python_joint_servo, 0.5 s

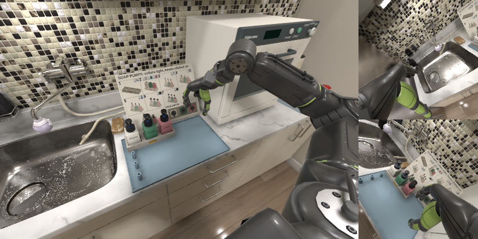R joints 76 74 -52 120 83 -80 25, 436 -290 1098, 0 0 -100, 94 33 0, 60, tips 15 9 124, 24 84 126, 7 84 125, -10 41 66, -22 39 60. L joints 11 107 31 102 105 -91 20, 363 421 1269, 0 0 -100, -100 0 0, 96, tips 15 12 123, 21 -106 124, 4 -106 125, -13 -107 122, -28 -104 102. Torso joints 429. Base. Head -28 41. Camera 96 -39 1406, 66 -35 -66, -47 -88 0
right.servo_j([1.332, 1.292, -0.910, 2.090, 1.456, -1.391, 0.438])
right.gripper.move(0.060)
right.move_thumb(0.015, 0.009, 0.124)
right.move_index(0.024, 0.084, 0.126)
right.move_middle(0.007, 0.084, 0.125)
right.move_ring(-0.010, 0.041, 0.066)
right.move_little(-0.022, 0.039, 0.060)
left.servo_j([0.189, 1.860, 0.542, 1.787, 1.839, -1.580, 0.357])
left.gripper.move(0.096)
left.move_thumb(0.015, 0.012, 0.123)
left.move_index(0.021, -0.106, 0.124)
left.move_middle(0.004, -0.106, 0.125)
left.move_ring(-0.013, -0.107, 0.122)
left.move_little(-0.028, -0.104, 0.102)
torso.move(0.429)
base.move(0.000, 0.000, 0.000)
head.move(-0.489, 0.717)

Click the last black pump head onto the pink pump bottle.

finish()
